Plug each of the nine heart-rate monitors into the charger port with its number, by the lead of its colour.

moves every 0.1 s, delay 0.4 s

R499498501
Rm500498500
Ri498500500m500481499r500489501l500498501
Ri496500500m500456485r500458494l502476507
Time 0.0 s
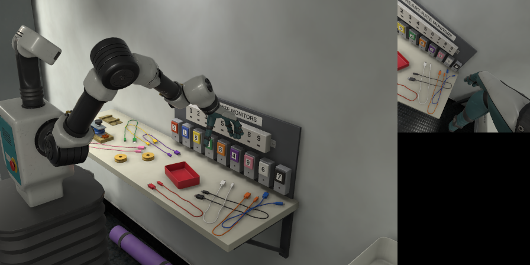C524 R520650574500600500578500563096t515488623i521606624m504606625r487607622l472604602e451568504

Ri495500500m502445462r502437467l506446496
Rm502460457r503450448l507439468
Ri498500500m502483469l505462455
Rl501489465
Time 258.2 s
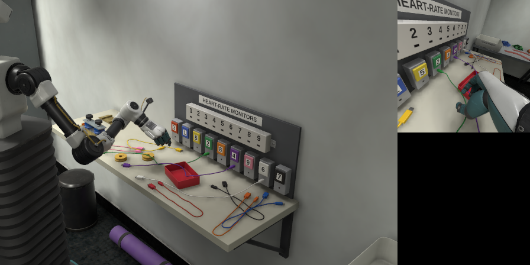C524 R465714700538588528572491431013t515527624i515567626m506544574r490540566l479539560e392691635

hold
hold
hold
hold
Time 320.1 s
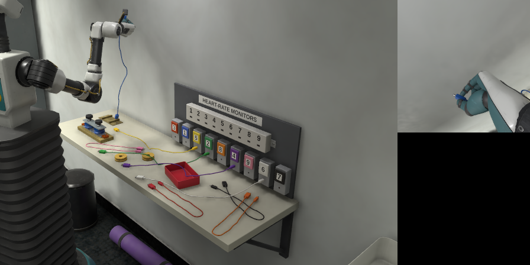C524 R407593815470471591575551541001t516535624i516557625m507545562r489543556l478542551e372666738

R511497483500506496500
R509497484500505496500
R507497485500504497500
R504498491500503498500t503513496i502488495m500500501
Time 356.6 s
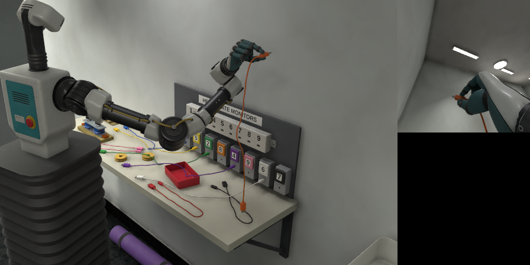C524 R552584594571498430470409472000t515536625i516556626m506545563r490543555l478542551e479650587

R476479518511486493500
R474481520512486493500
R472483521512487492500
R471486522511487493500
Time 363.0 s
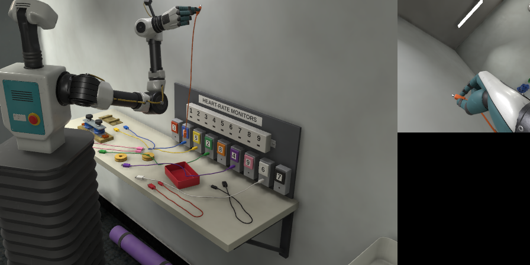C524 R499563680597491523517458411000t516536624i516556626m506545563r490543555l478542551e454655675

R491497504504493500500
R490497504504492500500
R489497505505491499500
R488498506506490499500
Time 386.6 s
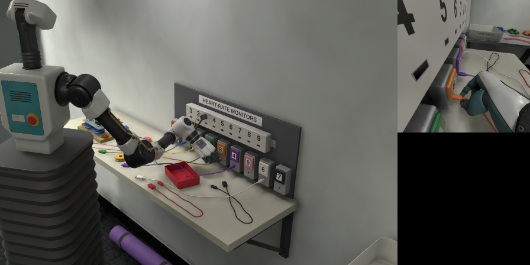C524 R524731689545585528553499415000t508539622i516556626m507545563r490543556l478542551e444693632

R498500498501492500500
R497500499501495500500
hold
R498499501500499500500
hold
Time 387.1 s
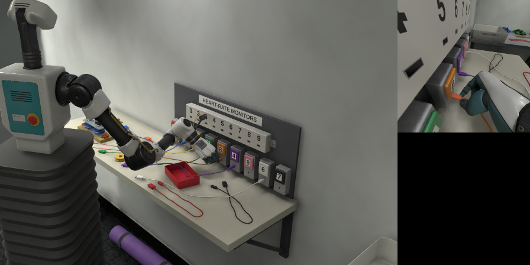C524 R523731689543585531560500420000t510539623i516556626m507545563r490543556l478542551e445693626

R498499501
Rt507526488i506471485m500500501r500499501
Rt505513495i503486493m500499505r500498503l501498502
Rt503496501i500503499m500499510r500499505l501498506
Rt503490501i499510500m500500507r500499506l500499505
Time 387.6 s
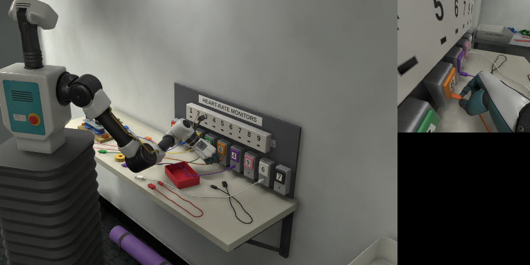C524 R523731689541584534563500422000t512538623i516556626m507545563r490543556l478542551e446693623

Rt503489501i498510500m500500503r500499504l500499503
Rt502491501i498508500m500500502r500500502l500500502
Rt500497500i499502500r500500502
Rt500501500m499500502r500500502l500500502
R497494498m499500502r500500502
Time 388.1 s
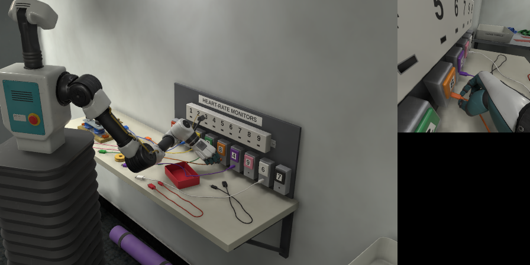C524 R523731689541585534563500422002t513534624i516560625m507544571r490542561l479540556e446693623

R495486496t500501500l501500502
R490479492m500500501r500499501
R486476487r500499501
R482476485
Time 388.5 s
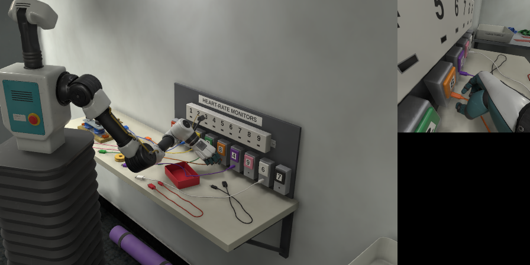C524 R523731689541585534563500423013t515527624i515567625m507544573r490541564l478539558e446693623

R482478484
R486484488
R492491494
hold
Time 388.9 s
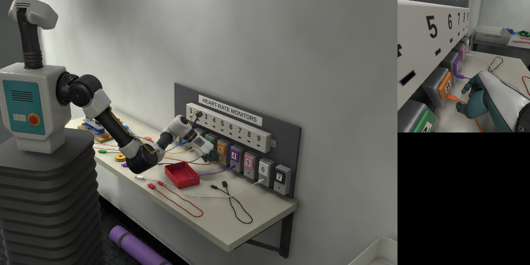C524 R521726687541585534563500422012t515528624i515566625m506543574r490541565l479539560e448692618

hold
hold
hold
hold
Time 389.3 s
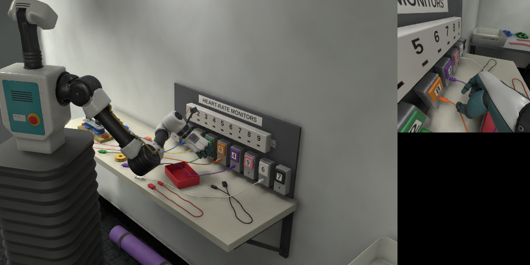C524 R514718681541584534563500423012t515528624i515566625m506543574r490540566l479539560e451688610

R493490498498496498500t500499500
R487482497496492497500
R483480498494489498500
R483485501493487501500
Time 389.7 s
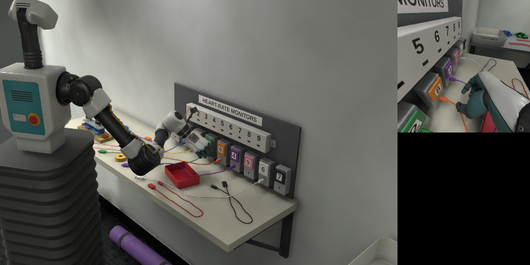C524 R514718681541585534563500422012t515528624i515566625m506543574r490540566l479539560e451688610

R484490504493485503500
R485494507493483504500
R486498509493483505500
R486501511493483505500
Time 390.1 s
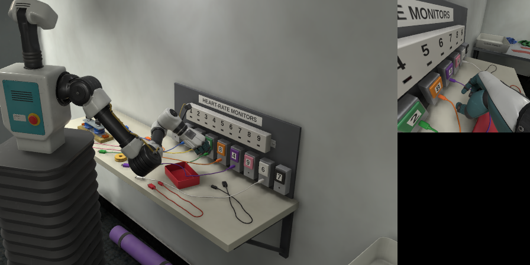C524 R510713680539586533571494430013t515527624i515566625m506543574r490540566l479539560e452687606

R487503512494483505500
R487503511494484505500
R489502510496486505500
R491501508497490504500
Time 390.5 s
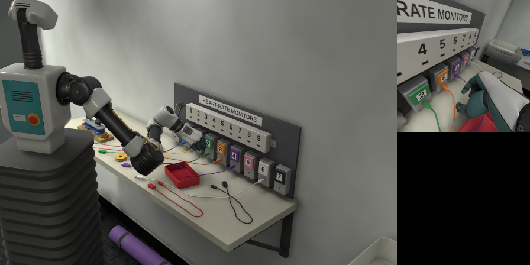C524 R504711683526591532586493449013t515527624i515566625m506543574r490540566l479539560e455683602

R495500505499494502500
hold
hold
hold
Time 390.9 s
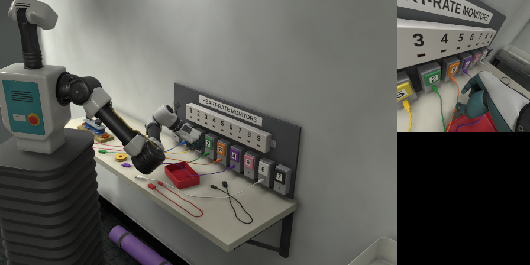C524 R499713687514594530595496468013t515527624i515566625m506543574r490540566l479539560e456682601

hold
R498499501
R498500502
hold
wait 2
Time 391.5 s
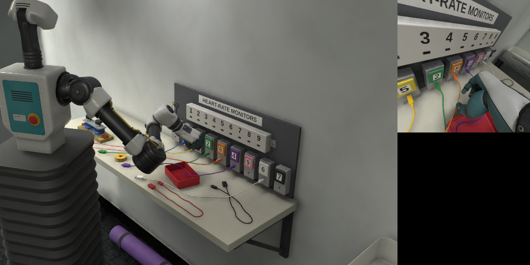C524 R498713687512595530596497471013t515527624i515566625m506543574r490540566l479539560e457680601

B499499500
B498497500
B495493500
B493489500
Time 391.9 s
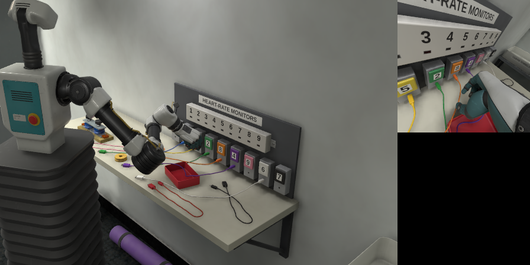C524 R498714688512595530596497471013t515527624i515566625m506543574r490540566l479539560e456681601

B490485500
B488482500
B485478500
B483475500
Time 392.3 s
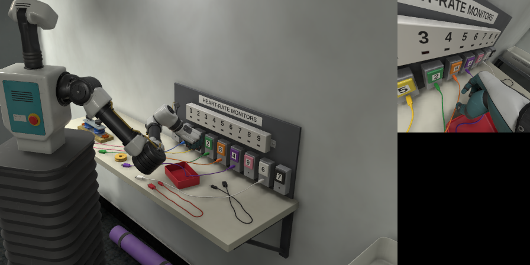C524 R499714686512595530596497471013t515527624i515566625m506543574r490540566l479539560e457681600

B481472501
B480470501
B478467500
B477465500
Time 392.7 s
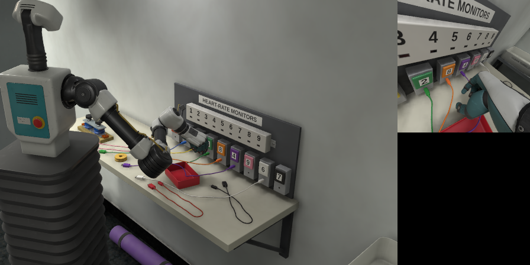C524 R506714679512595530596497471013t515527624i515566625m506543574r490540566l479539560e463681594

B476464500
B475464500
B474462500
B475463501
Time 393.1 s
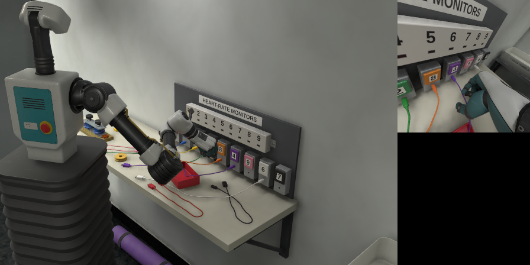C524 R516714668512595530596497471013t515527624i515566625m506543574r490540566l479539560e473681583

B475463501
B475463500
B475463500
B477465500
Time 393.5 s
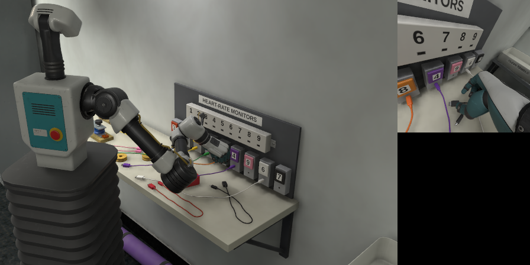C524 R527714656512595530596497472013t515527624i515566625m506543574r490540566l479539560e485681569

B477467501
B479469500
B480471500
B483474500
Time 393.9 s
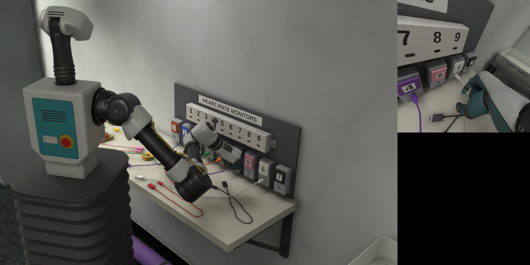C524 R541714641511595530596497472013t515527624i515566625m506543574r490540566l479539560e497681556

B485478501
B487481500
B489484500
B492488500
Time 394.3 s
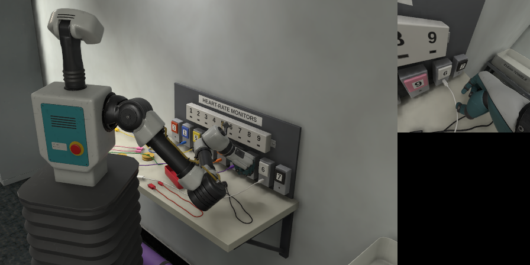C524 R551714630511595530596497472013t515527624i515566625m506543574r490540566l479539560e508682544

B494491500
hold
hold
hold
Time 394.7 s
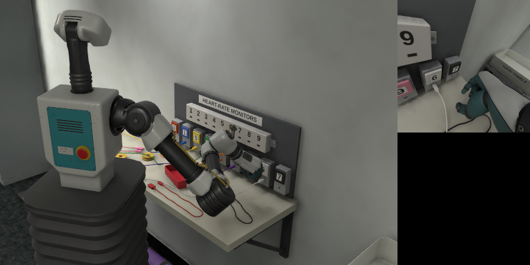C524 R557714623511595530596497472013t515527624i515566625m506543574r490540566l479539560e515682537

hold
hold
hold
hold
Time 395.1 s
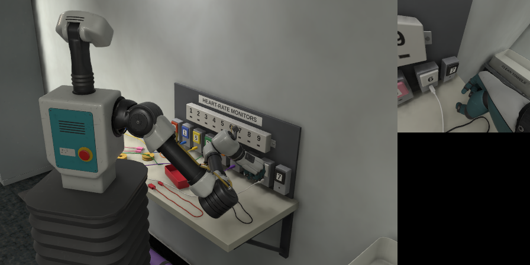C524 R558714622511595530596497472013t515527624i515566625m506543574r490540566l479539560e516682535

hold
hold
hold
R497499505499495501500
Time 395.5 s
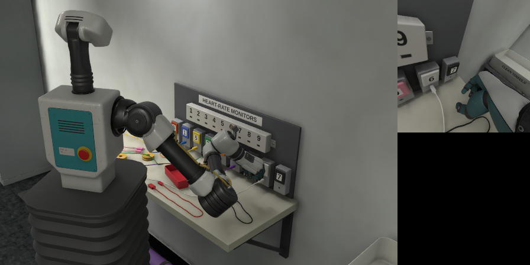C524 R558714622511595530596497472013t515527624i515566625m506543574r490540566l479539560e517681535

R495499509498490502500
R493498512496485502500
R492497514496483502500
R491496515496481502500
R491497515496480502500
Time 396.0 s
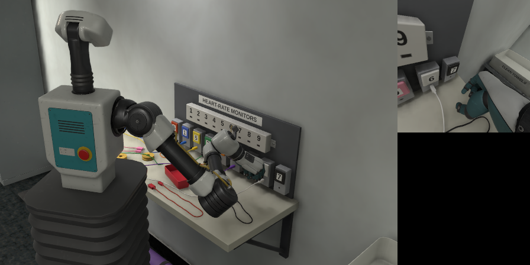C524 R558714622510595530596498474013t515527624i515566625m506543574r490540566l479539560e517681535

R491497515496480502500
R492497515497480502500
R491497515498480501500
R491498515498480501500
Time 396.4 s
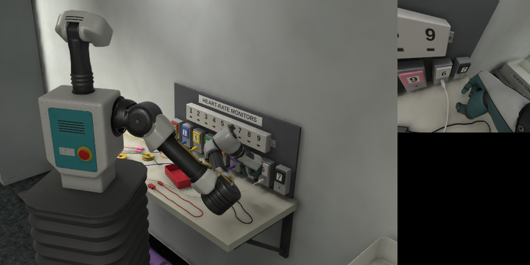C524 R555713627501596526600500496013t515527624i515566625m506543574r490540566l479539560e519679536

R490499516499481502500
R491499516500480502500
R490500517502480502500
R490501517503481502500
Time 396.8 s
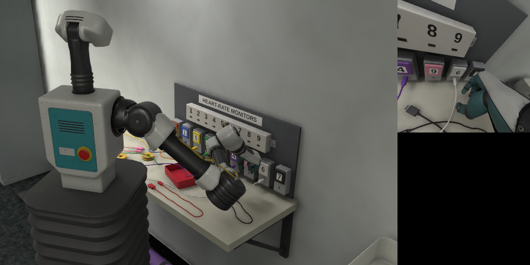C524 R552713633492598521597503524013t515527624i515566625m506543574r490540566l479539560e523675536

R489502517505481503500
R488503517506482504500
R487506519508482505500
R486510520510484506500
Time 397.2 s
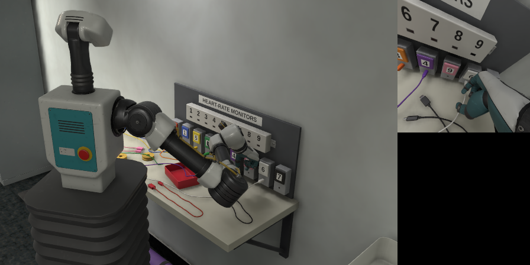C524 R548713638486597517588505546013t515527624i515566625m506543574r490540566l479539560e524673537

R485515520512487507500
R484520519512492508500
R486522516510496509500
R489520512507500508500
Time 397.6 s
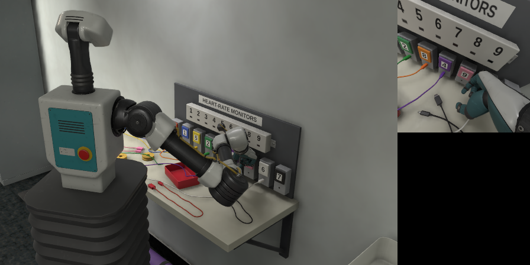C524 R543715646475595519571504570013t515527624i515566625m506543574r490540566l479539560e524674539

R494511507504501505500
hold
R499499500
hold
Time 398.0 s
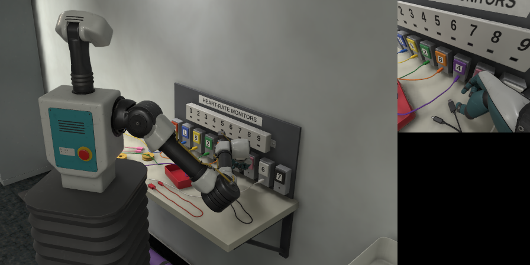C524 R537722653462588529561500579013t515527624i515566625m506543574r490540566l479539560e518682542

hold
hold
hold
R499498500
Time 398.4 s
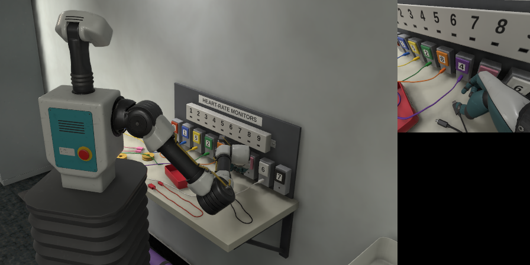C524 R536725655458585533561500579013t515527624i515566625m506543574r490540566l479539560e515685543

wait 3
R487505495
R475511490
R466517486
R465518486
R474520490
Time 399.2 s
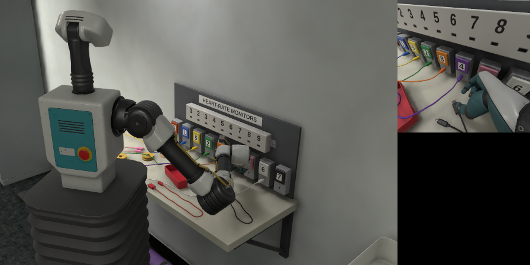C524 R536725655458585533561500579013t515527624i515566625m506543574r490540566l479539560e516685543

R485520495
R494519499
R498516500
R500509500
